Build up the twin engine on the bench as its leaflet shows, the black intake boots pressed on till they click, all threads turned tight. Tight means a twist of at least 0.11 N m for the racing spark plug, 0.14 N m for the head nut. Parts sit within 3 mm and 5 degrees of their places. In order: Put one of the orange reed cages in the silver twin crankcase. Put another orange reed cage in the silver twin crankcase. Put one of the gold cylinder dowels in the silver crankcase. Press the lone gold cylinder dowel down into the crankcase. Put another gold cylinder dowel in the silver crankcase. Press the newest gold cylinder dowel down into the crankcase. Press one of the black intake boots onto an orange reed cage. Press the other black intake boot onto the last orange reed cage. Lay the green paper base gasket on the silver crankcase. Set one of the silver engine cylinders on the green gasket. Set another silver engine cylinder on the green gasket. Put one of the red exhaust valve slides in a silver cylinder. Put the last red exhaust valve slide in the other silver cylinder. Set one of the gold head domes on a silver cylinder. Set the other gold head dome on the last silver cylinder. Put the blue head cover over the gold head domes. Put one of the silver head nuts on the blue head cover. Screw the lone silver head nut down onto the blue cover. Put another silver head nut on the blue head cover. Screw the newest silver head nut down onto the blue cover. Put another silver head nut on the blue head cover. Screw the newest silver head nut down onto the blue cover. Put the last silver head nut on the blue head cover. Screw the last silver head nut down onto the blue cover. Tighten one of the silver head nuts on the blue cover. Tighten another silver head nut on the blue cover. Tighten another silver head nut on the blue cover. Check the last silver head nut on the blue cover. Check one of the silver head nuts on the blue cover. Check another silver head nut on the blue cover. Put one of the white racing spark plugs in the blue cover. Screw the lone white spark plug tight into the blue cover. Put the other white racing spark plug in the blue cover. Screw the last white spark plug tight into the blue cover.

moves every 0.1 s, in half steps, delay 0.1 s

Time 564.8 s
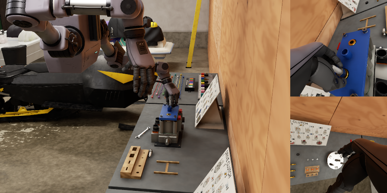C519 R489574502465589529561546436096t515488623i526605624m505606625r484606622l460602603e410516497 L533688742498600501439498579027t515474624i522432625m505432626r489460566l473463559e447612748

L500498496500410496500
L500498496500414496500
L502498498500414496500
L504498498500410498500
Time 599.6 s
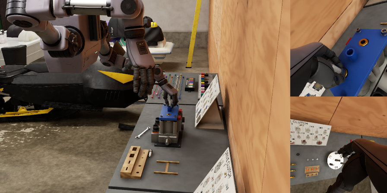C519 R489574502464589529561546436096t515488623i526605624m505606625r484606622l460602603e410516497 L533688742501600501422500562013t517465624i522434625m505438624r489460562l473462556e440611750

L495500492498554502500t499493498i500506498m500501499r500500499
L495500492498532502500t500499500i500501500m500499500r500500501l500500501
Lt499500500i500500499
Lt498500500i500499500m500498500
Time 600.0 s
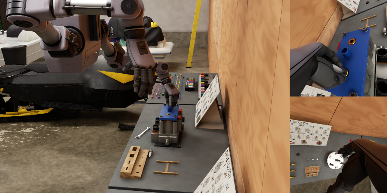C519 R489574502465589529561546436096t515488623i526605624m505606625r484606622l460602603e410516497 L533688743501600500448500585015t519466624i522432626m505439625r489460560l473462555e449613746

Lt499500499m500499499
Lm500499499
Lt500502499i500497500m500497499
Li500498500m500497500
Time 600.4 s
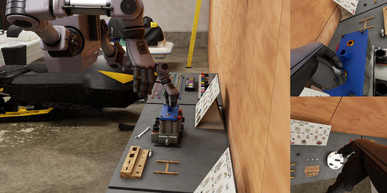C519 R489574502464589529561546436096t515488623i526605624m505606625r484606622l460602603e410516497 L532688741500600500448500586019t517468624i522432626m505436624r489460561l473462555e449613746

Li500499500
Lt499503501i500501500r500500502l500500502
Lt499503501i500502500m500499501r500500503l500500503
Lt499503501r500500504l500500503
Lt499502500
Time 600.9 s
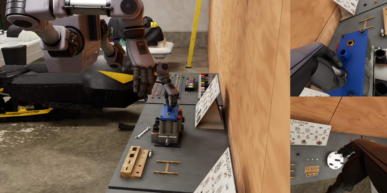C519 R489574502464589529561546436096t515488623i526605624m505606625r484606622l460602603e410516497 L532688741500600500448500586025t516472624i522431625m505433624r489460563l473463557e449613746

Ll500500501
Lr500500501
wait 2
L500500500502460500500
L500502502502422500500
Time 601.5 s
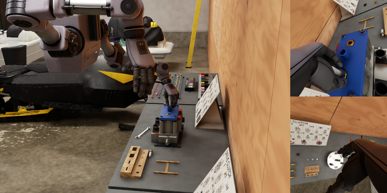C519 R489574502464589529561546436096t515488623i526605624m505606625r484606622l460602603e410516497 L532688741500600500448500586026t515474624i522432625m505432625r489460566l473462559e449613746

L496502500500408500500
L502498498500410498500i500501500
L504498498500414496500t500497500
L504500498500414496500t500496500
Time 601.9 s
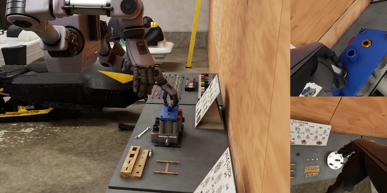C519 R489574502465589529561546436096t515488623i526605624m505606625r484606622l460602603e410516497 L532688742498600501409498542026t515474624i522432626m505432625r489460566l473462559e436612749

L504498498500430498500
L502498498500462498500t500496500
hold
Lt500501500i500501500
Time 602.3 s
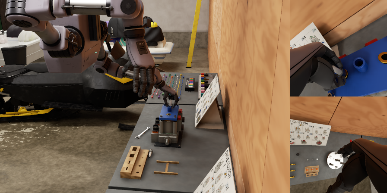C519 R489574501465589529561546436096t515488623i526605624m505606625r484606622l460602603e410516497 L533688741500600500400500496022t515470624i522433625m505432625r489460566l473462559e430619742

L502500500500512500500t500497499i500503499m500502499r500500499
L502500500500536500500t500491497i500506498m500505498r500500497l500500498
L500500502502554500500t501484495i499508498m500508497
L500498502500560500500r500500497l500500497
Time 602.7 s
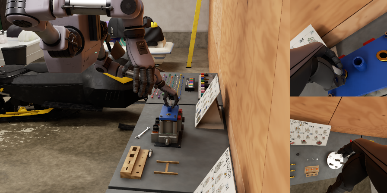C519 R489574501464589529561546436096t515488623i526605624m505606625r484606622l460602603e410516497 L533688741500600500400500507018t516469624i522436625m505434624r489460565l473462559e431618744

L502498502500560500500i500506499r500500497
L504498502500562500500i499507498m500504499l500500498
L504498500500564500500t497487496r500500497l500500498
L502498500498562500500m500502500r500499497l500500498
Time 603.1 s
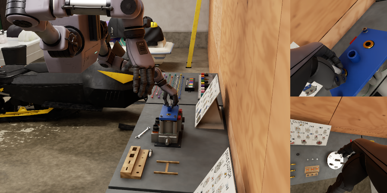C519 R489574502464589529561546436096t515488623i526605624m505606625r484606622l460602603e410516497 L533689742500600501413499549014t519467623i522436625m505438623r489460561l473462556e437612749

L502498496498552500500t499493498i500505499r500500499l500500499
L500498496498528500500t502500500i500501500m500499500r500500502l500500501
L500498494498510500500t502501500i500501500m500498500
Lt501501500i500500499m500497500
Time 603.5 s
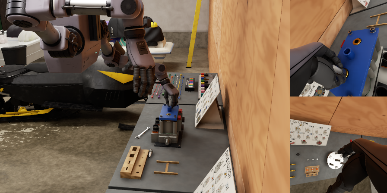C519 R489574502464589529561546436096t515488623i526605624m505606625r484606622l460602603e410516497 L533688742500600500434500575015t518467624i522435625m505439623r489460559l473462554e445612748

Li500499500m500498500
Lt501500500i500498500m500498500
Lt501500499
hold
Lm500501500
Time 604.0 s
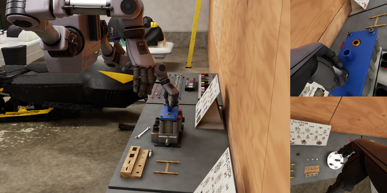C519 R489574502464589529561546436096t515488623i526605624m505606625r484606622l460602603e410516497 L533688741500600500435500576021t519470623i522433625m505435624r489459561l473462555e445612748

hold
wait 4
L498502502502466502500
L498502502502430502500
L496502500500416500500
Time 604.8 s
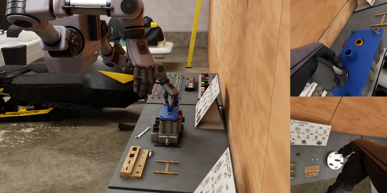C519 R489574502465589529561546436096t515488623i526605624m505606625r484606622l460602603e410516497 L533688742499600501423499564020t519470623i522433625m505436624r489459561l473462555e443611749

L502498498500416498500t496503501i500501500m500497502r500501505l500500504
L502498496500418498500t496500501i500504500
L502500496500422496500t496499501r500500504
L500500498502448496500t499497500i500504500m500499500
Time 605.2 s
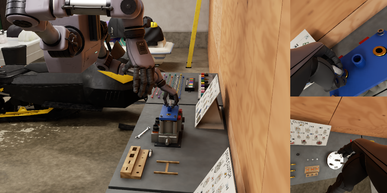C519 R489574502465589529561546436096t515488623i526605624m505606625r484606622l460602603e410516497 L533688742499600500400499509021t516471624i522435625m505434625r489460566l473463559e432616746

L500500500t499496500i500499500
Lt500496500i500499500
L500500502500504500500t500499500i500502500m500501500
L500500500500526500500t500495498i500506499m500504499r500500498l500500499
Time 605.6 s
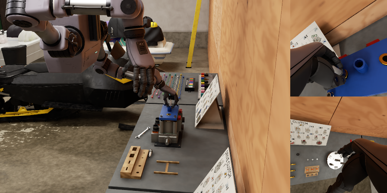C519 R489574501464589529561546436096t515488623i526605624m505606625r484606622l460602603e410516497 L533688741500600500400500493019t515469625i522435625m505433625r489460566l473462559e429620741

L500500502500548500500t501490497i499508498m500506498r500500497l500500497
L500500502500558500500t501486495i499508497m500507497
L502498502500562502500t500485495i499508497r500500497
L502498504500564502500r500500497l500500498
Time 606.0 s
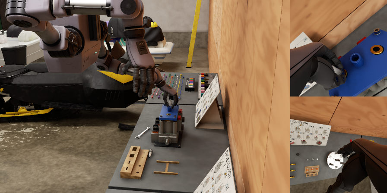C519 R489574501464589529561546436096t515488623i526605624m505606625r484606622l460602603e410516497 L533689741500600500404500527014t517467624i522438625m505438624r489460563l473462557e432615746

L502498502500562500500t497487496l500500498
L502498502500564500500i499509497m500503499r500500497l500500498
L502498498498560500500t496490497i499508498m500502500
L500498496498540500500t501497499i500503499m500499500r500500501l500500501
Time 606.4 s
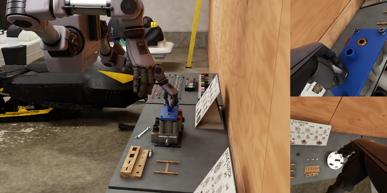C519 R489574502464589529561546436096t515488623i526605624m505606625r484606622l460602603e410516497 L533688742500600501425499566014t517466624i522436625m505439623r489460560l473462554e440611749

Lt503500500i500501500
L498498494498504500500t502501500i500501500m500498500
Li500500499m500498500
Lt501500500i500499500m500498500
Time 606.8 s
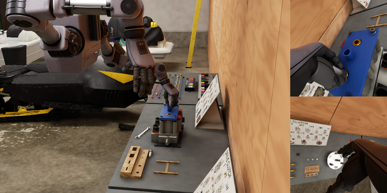C519 R489574502464589529561546436096t515488623i526605624m505606625r484606622l460602603e410516497 L533688741500600500433500575018t519469624i522435626m505437624r489460561l473462555e444611748

Lt501501500i500498500m500498500
Lt501501499i500498500m500498500
Lm500499500
Lm500501500
Lt499501500i500499500m500501500r500500501l500500501
Lt497502501m500499501r500500503l500500502
Lt496503501m500497501r500500504l500500503
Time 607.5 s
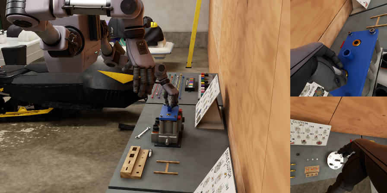C519 R489574502464589529561546436096t515488623i526605624m505606625r484606622l460602603e410516497 L533688741500600500433500574021t519471623i522433625m505436624r489460562l473462556e444611748

Lm500497501
Lt498502500m500498501r500500502l500500502
hold
hold
L500474502
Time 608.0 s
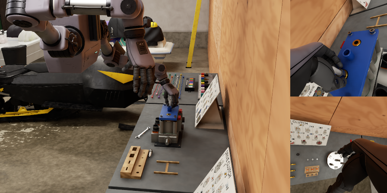C519 R489574502464589529561546436096t515488623i526605624m505606625r484606622l460602603e410516497 L533688741500600500433500574026t515474624i522433625m505432625r489460566l473462559e444611748

L500448502t500502500i500497500m500498500
L502428504502496500500t500506500i501494500m500494500
L500426500500492500500t500509500i501491500m500491500
L500438500498486500500t500511500i501490500m500489500
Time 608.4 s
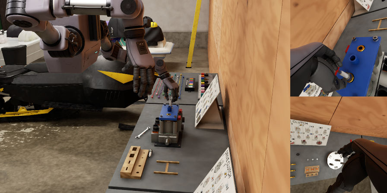C519 R489574502464589529561546436096t515488623i526605624m505606625r484606622l460602603e410516497 L533677742500600501432500573034t515477624i523428625m505428625r489460566l473462559e443603755

L500456500498482500500t500511500i501489500m500489500
L498480498498488500500t500511500i501489500m500489500
Lt500512500i501489500m500489500
Lt500512500i501489500m500489500
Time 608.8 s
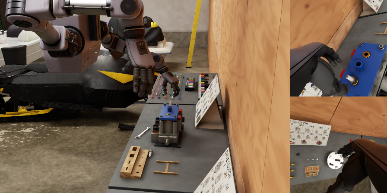C519 R489574502465589529561546436096t515488623i526605624m505606625r484606622l460602603e410516497 L533669742500600500425500566061t515491624i524415625m505415625r489460566l473462559e442588762

L502500500t500510500i501491500m500491500
hold
L500500500
B499499500
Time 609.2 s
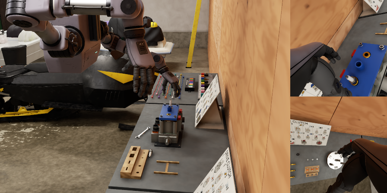C519 R489574502464589529561546436096t515488623i526605624m505606625r484606622l460602603e410516497 L533669742500600499425501566083t515502624i525405625m505404625r489460566l473462559e442588762

B498493500
B496481500
B493467500
B491455500
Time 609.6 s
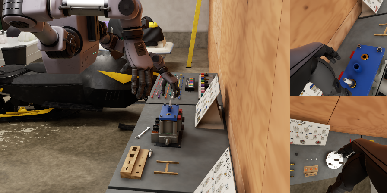C519 R487574497464589529561546436096t515488623i526605624m505606625r484606622l460602603e408516493 L531668737500600499425501566083t515503624i525404625m505404625r489460566l473462559e441588759

B489447500
B488442501
B487439501
B487440500
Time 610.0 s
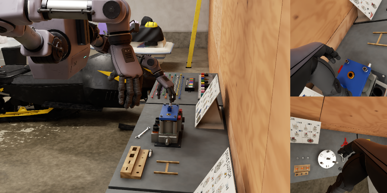C519 R478574475464589529561546436096t515488623i526605624m505606625r484606622l460602603e401516473 L522669715500600499425501566083t515503624i525404625m505404625r489460566l473462559e433588739

B488444500
B490453500
B492464500
B495476500
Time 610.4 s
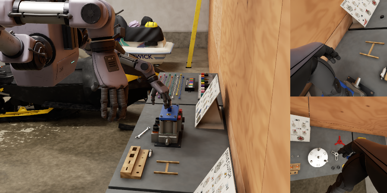C519 R470574453464589529561546436096t515488623i526605624m505606625r484606622l460602603e392516450 L514669693500600499425501566083t515503624i525404625m505404625r489460566l473462559e424588716

B498490500
hold
hold
hold
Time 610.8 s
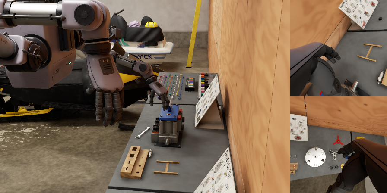C519 R469574449464589529561546436096t515488623i526605624m505606625r484606622l460602603e390516444 L513669689500600500425501566083t515503624i525404625m505404625r489460566l473462559e421588710

hold
hold
L498510496500490500500
L495522492500476500500
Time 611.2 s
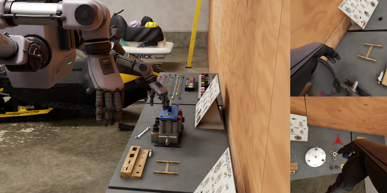C519 R469574449464589529561546436096t515488623i526605624m505606625r484606622l460602603e390516444 L513669689500600499425501566083t515503624i525404625m505404625r489460566l473462559e421588710

L489534487500462498500
L489542485500452496500
L487550481500444496500
L486556477500436496500
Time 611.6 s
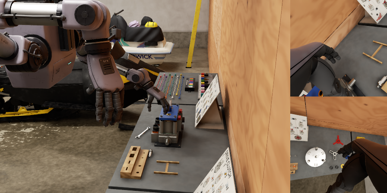C519 R469574449464589529561546436096t515488623i526605624m505606625r484606622l460602603e390516444 L510678686502600499407502536083t515503624i525404625m505404625r489460566l473462559e411602704

L484558475500430496500
L484560475502430496500
L484560477502432496500
L486562477502430498500
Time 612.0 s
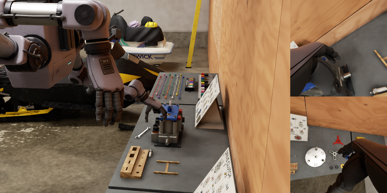C519 R468574449464589529561546436096t515488623i526605624m505606625r484606622l460602603e390516444 L507689682504600500400504492083t515503624i525404625m505404625r489460566l473462559e403619689

L486562477502430498500
L486560477504432498500
L484562477504430498500
L484560475504432498500
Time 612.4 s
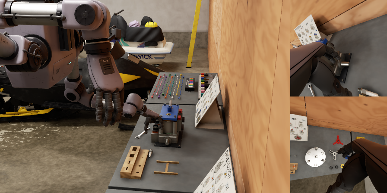C519 R468574449464589529561546436096t515488623i526605624m505606625r484606622l460602603e390516444 L504701677505600504417506444083t515503624i525404625m505404625r489460566l473462559e401635664

L486558475504432498500
L486558475504432498500
L488552479502438498500
L488548481502444500500
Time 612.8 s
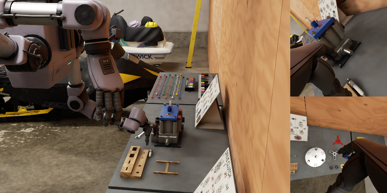C519 R469574449464589529561546436096t515488623i526605624m505606625r484606622l460602603e390516444 L501714672504600508454509412083t515503624i525404625m505404625r489460566l473462559e409642646

L491538487502456500500
L495526488502468500500
L496514494
L500504498500496500500
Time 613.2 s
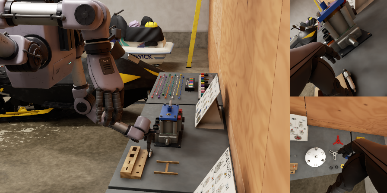C519 R469574449464589529561546436096t515488623i526605624m505606625r484606622l460602603e390516444 L500721669502599510481510402083t515503624i525404625m505404625r489460566l473462559e419643637

hold
L500500502
hold
hold
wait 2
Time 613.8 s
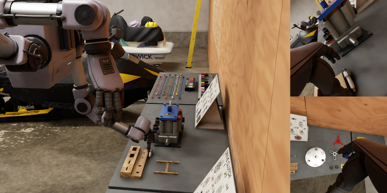C519 R469574449464589529561546436096t515488623i526605624m505606625r484606622l460602603e390516444 L499721670502599510482510402083t515503624i525404625m505404625r489460566l473462559e419643637

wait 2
L502500502
hold
L500500500
hold
L500510498500498500500
L500524500498496500500
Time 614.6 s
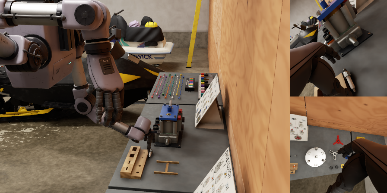C519 R469574449464589529561546436096t515488623i526605624m505606625r484606622l460602603e390516444 L499721670502599510482510402083t515503624i525404625m505404625r489460566l473462559e419643637

L500534500
L498536500
L498534500t500495500i500504500m500503500
L500532500t500492500i499508500m500507500
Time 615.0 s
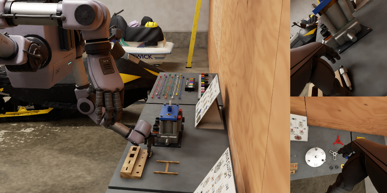C519 R469574449464589529561546436096t515488623i526605624m505606625r484606622l460602603e390516444 L499728670501600509483509402083t515503624i525404625m505404625r489460566l473462559e423642636

L502522500t500489500i499511500m500510500
L500510500t500494500i499506500m500511500
Lt500494500i499505500m500505500
Lt500497500i500501500m500500499
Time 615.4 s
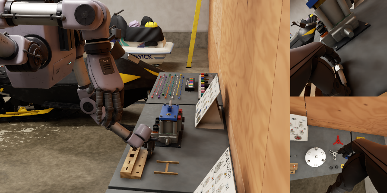C519 R469574449464589529561546436096t515488623i526605624m505606625r484606622l460602603e390516444 L499732670502600509483509402065t515494624i524414625m505413626r489460566l473462559e427642635

Lt500492500i500503500m500501499r500500499l500500499
Lt500488500i500505500m500504499r500500497l500500497
Lt500487500i500506500m500505500
Lt500487500i499507500m500506500r500500497
Lm500506500r500500497l500500498
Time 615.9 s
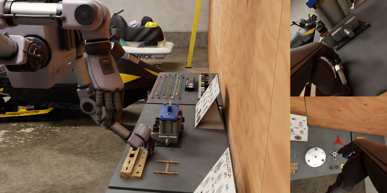C519 R469574449464589529561546436096t515488623i526605624m505606625r484606622l460602603e390516444 L499732670502600509483509402063t515492624i524415625m505414625r489460563l473462557e426642635

Ll500500498
L500502500r500500497l500500498
Lr500499497l500499498
hold
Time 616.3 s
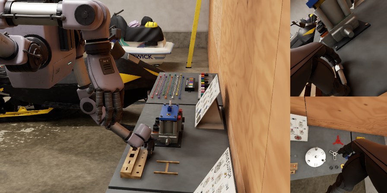C519 R469574449464589529561546436096t515488623i526605624m505606625r484606622l460602603e390516444 L499732670502600509483509402062t515492624i524415625m505414625r489460560l473462555e427642635

L504500500500502500500t501487499r500499498l500499498
L516496499500506500500
L526494498500514500500r500499498l500499498
L526496496502526500500t501489499i499507499m500507499
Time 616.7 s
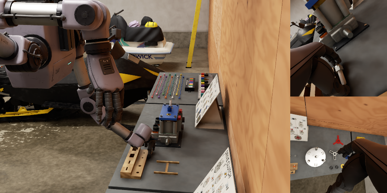C519 R468574449464589529561546436096t515488623i526605624m505606625r484606622l460602603e390516444 L501732670502600509482509402056t515488624i524417625m505416625r488459557l473461552e427642635

L522496496502538500500t500492500i500506500m500506500r500499499l500499499
L520498498500548500500t500494500i500504500m500504500
L518498499498554500500t500495500i500502500m500502500r500500501l500500501
L520498498500558498500t501496500i500501500r500501503l500501502
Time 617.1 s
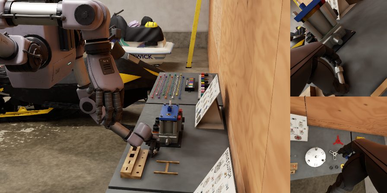C519 R469574449464589529561546436096t515488623i526605624m505606625r484606622l460602603e390516444 L506731669503600509457509410055t514488624i524419625m505417626r488458556l472460551e425642637

L518498501500558498500t501497500r500501504l500501503
L518498499500560498500t501498500m500501500r500501504l500501503
L516498501500558500500i500501500r500501503l500501503
L510500499500560500500t500498500r500501503
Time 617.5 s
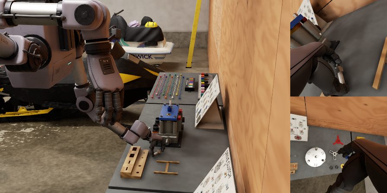C519 R469574449464589529561546436096t515488623i526605624m505606625r484606622l460602603e390516444 L510731669507600506424509436056t515489625i524419625m505417626r488459560l473461554e420642644

L508498501498554498500l500500502
L504500502498550498500t500499500r500500502
L504500502500544500500
L502500502500542500500r500500501l500500501
